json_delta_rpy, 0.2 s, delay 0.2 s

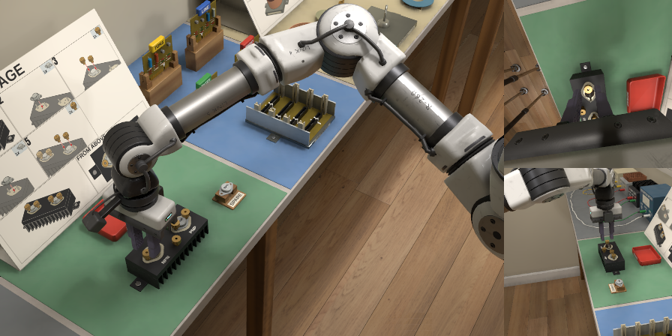R 702 324 77, 0 0 -100, 97 24 0, 25. Base. Camera 78 721 984, 49 -51 -71, -72 -70 1

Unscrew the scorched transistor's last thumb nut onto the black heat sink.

{"arm": {"position": {"x": 0.1, "y": 0.0, "z": -2.5}, "rotation": {"roll": 0.0, "pitch": 0.0, "yaw": -0.9}}}
